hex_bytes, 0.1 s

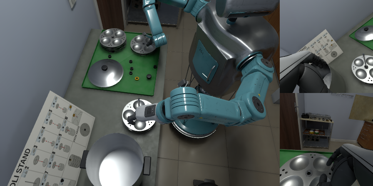R 46 916 950, -47 84 28, 52 1 86, 16, tips 17 26 106, 17 68 108, 6 44 74. L 21 621 260, 12 99 8, 99 -11 -11, 96, tips 15 12 123, 21 -106 124, 4 -106 125. Base. Camera 989, -2 86 52, 100 2 0

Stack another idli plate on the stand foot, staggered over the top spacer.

8678018AF800800800D5D800800800800800800800800800800800800800800800000800800800800800800800800800800800800
